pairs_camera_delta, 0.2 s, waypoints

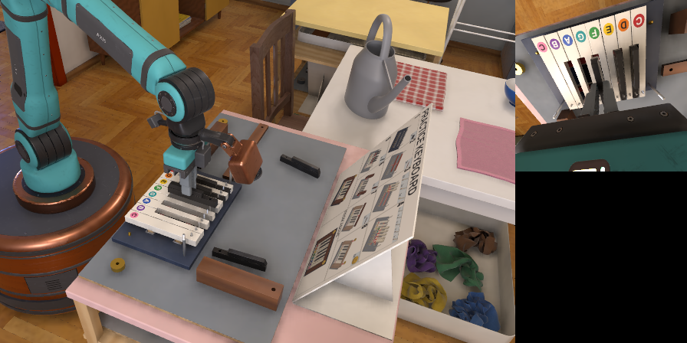R -146 33 935, -7 76 64, 36 -58 73, 9. Camera 731, 8 -76 -64

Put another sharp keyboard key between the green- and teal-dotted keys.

position x=+0 y=+2 z=+1 rotation rx=-0.1 ry=+0.3 rz=+0.3 grip=-9
